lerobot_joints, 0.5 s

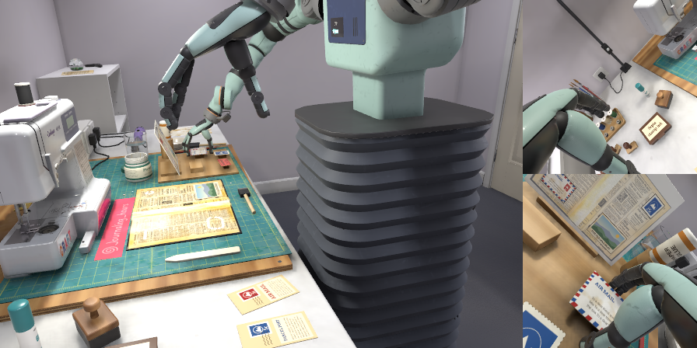R joints 19 81 -63 89 25 -14 75, 384 -497 25, 0 0 -100, 100 -4 0, 65, tips 13 0 105, 18 78 105, 3 78 106. L joints -11 101 13 124 92 -62 60, 402 390 330, 0 0 -100, -100 0 0, 81, tips 13 10 103, 18 -89 104, 3 -89 105. Torso joints 313. Base. Camera 446 818 416, -19 -92 -35, -97 22 -4
{"right_j1.pos": 19.3, "right_j2.pos": 81.1, "right_j3.pos": -63.0, "right_j4.pos": 89.2, "right_j5.pos": 24.8, "right_j6.pos": -14.5, "right_j7.pos": 75.4, "right_grip.pos": 81, "right_thumb_x.pos": 12.6, "right_thumb_y.pos": 0.4, "right_thumb_z.pos": 104.6, "right_index_x.pos": 17.8, "right_index_y.pos": 77.9, "right_index_z.pos": 105.4, "right_middle_x.pos": 3.0, "right_middle_y.pos": 78.1, "right_middle_z.pos": 105.6, "left_j1.pos": -11.2, "left_j2.pos": 101.4, "left_j3.pos": 13.5, "left_j4.pos": 124.4, "left_j5.pos": 91.7, "left_j6.pos": -62.2, "left_j7.pos": 59.6, "left_grip.pos": 100, "left_thumb_x.pos": 12.7, "left_thumb_y.pos": 10.3, "left_thumb_z.pos": 103.3, "left_index_x.pos": 17.8, "left_index_y.pos": -89.0, "left_index_z.pos": 104.3, "left_middle_x.pos": 3.4, "left_middle_y.pos": -89.5, "left_middle_z.pos": 105.3, "t1.pos": 312.6, "forward.pos": 0.0, "left.pos": 0.0, "turn_left.pos": 0.0}

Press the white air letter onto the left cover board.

{"right_j1.pos": 19.4, "right_j2.pos": 81.0, "right_j3.pos": -63.0, "right_j4.pos": 89.0, "right_j5.pos": 24.8, "right_j6.pos": -14.5, "right_j7.pos": 75.4, "right_grip.pos": 70, "right_thumb_x.pos": 12.6, "right_thumb_y.pos": 4.6, "right_thumb_z.pos": 104.6, "right_index_x.pos": 17.8, "right_index_y.pos": 72.9, "right_index_z.pos": 105.4, "right_middle_x.pos": 3.0, "right_middle_y.pos": 73.1, "right_middle_z.pos": 105.6, "left_j1.pos": -11.2, "left_j2.pos": 101.5, "left_j3.pos": 13.4, "left_j4.pos": 124.4, "left_j5.pos": 91.7, "left_j6.pos": -62.2, "left_j7.pos": 59.6, "left_grip.pos": 100, "left_thumb_x.pos": 12.7, "left_thumb_y.pos": 10.3, "left_thumb_z.pos": 103.3, "left_index_x.pos": 17.8, "left_index_y.pos": -89.0, "left_index_z.pos": 104.3, "left_middle_x.pos": 3.4, "left_middle_y.pos": -89.5, "left_middle_z.pos": 105.3, "t1.pos": 312.6, "forward.pos": 0.2, "left.pos": 0.2, "turn_left.pos": 0.0}
